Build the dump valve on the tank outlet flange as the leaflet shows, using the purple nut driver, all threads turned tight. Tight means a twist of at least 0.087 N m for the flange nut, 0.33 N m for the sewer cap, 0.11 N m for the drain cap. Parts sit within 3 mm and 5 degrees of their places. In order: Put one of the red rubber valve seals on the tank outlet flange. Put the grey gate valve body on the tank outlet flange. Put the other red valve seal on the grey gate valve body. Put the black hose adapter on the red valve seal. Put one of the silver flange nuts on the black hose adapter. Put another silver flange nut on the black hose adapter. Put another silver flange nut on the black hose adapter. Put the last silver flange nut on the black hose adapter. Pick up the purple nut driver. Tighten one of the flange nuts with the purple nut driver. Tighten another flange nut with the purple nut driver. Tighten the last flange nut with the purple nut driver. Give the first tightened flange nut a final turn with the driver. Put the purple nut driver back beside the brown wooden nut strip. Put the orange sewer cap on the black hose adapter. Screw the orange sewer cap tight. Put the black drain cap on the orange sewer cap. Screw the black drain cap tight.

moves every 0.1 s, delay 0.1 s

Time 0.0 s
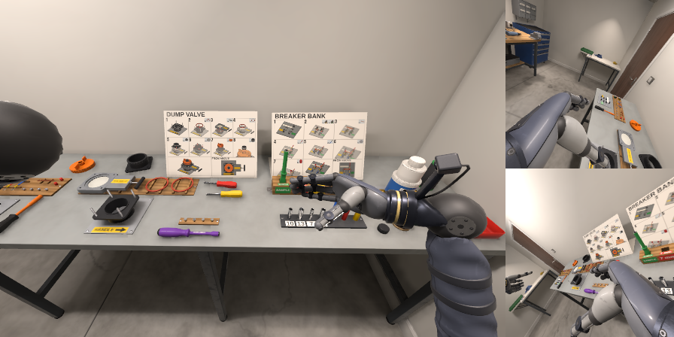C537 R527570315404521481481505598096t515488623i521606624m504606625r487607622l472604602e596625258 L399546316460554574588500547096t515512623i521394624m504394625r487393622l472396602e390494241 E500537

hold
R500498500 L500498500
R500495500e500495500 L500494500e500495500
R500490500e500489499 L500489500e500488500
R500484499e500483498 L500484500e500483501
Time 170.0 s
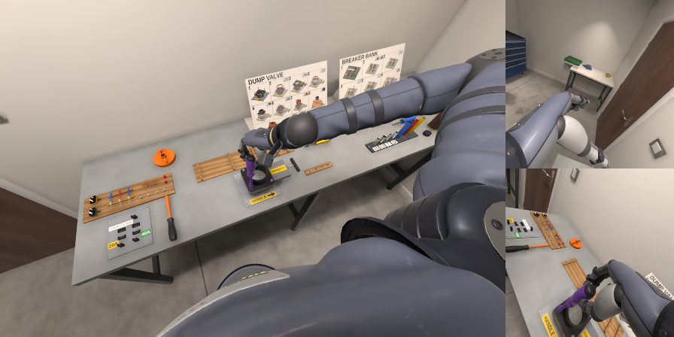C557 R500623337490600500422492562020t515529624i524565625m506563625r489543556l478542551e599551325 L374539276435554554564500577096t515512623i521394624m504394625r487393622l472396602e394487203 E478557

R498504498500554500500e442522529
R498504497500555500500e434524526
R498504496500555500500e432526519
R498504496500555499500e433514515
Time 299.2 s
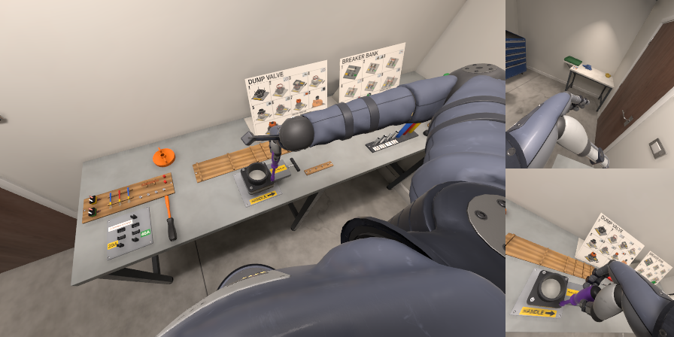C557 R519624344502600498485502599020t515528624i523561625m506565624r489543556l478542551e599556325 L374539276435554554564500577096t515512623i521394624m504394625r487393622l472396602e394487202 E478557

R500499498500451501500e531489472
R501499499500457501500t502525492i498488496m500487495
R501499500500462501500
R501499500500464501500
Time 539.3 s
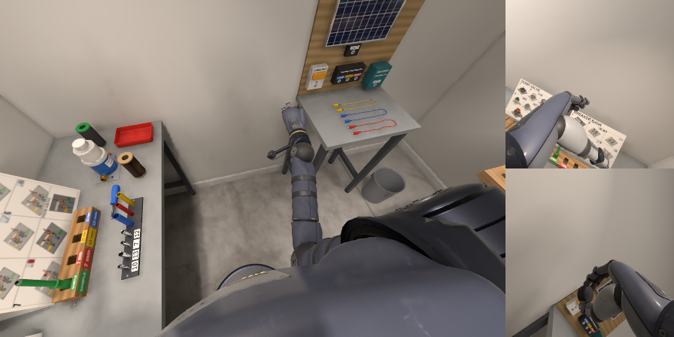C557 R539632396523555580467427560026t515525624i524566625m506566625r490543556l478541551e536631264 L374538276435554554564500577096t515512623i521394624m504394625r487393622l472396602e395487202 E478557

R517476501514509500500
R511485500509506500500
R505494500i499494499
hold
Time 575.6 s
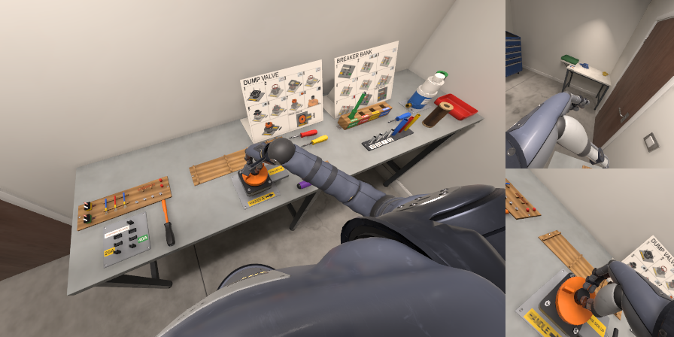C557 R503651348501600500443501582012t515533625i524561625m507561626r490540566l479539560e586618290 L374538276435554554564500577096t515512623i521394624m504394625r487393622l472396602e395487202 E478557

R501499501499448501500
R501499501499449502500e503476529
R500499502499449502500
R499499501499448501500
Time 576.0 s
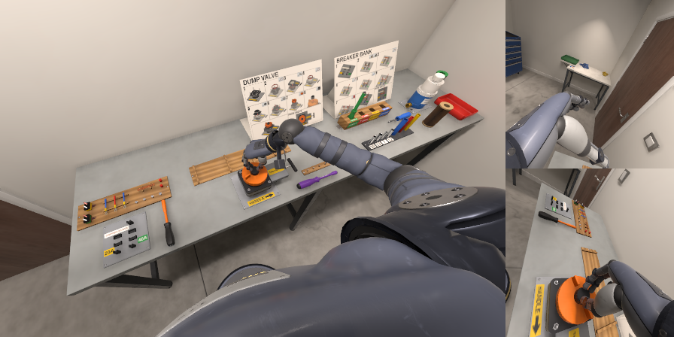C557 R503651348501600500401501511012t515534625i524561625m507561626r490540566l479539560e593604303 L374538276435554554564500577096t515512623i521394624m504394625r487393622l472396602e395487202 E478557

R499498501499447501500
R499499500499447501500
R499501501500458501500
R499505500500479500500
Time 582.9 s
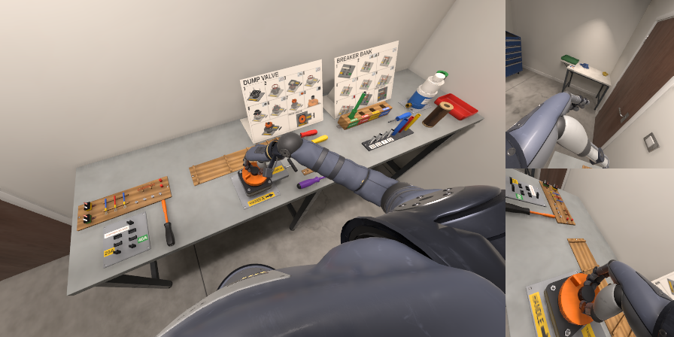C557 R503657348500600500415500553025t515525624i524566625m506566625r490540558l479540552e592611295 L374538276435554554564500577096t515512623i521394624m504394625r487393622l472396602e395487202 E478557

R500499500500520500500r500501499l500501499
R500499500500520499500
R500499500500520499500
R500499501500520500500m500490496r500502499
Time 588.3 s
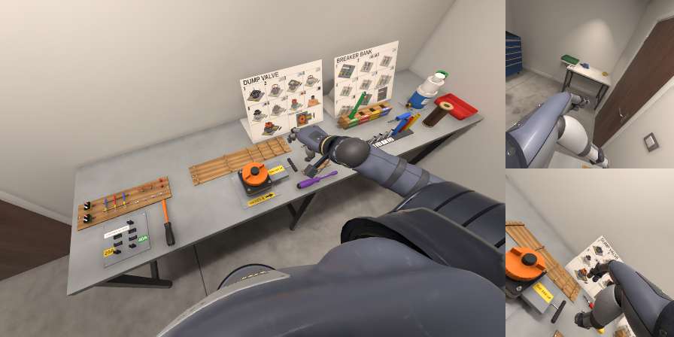C557 R541631353498595532446472579070t515504624i524590626m506590625r490541566l479540559e620592270 L374538276435554554564500577096t515512623i521394624m504394625r487393622l472396602e395487202 E478557

done
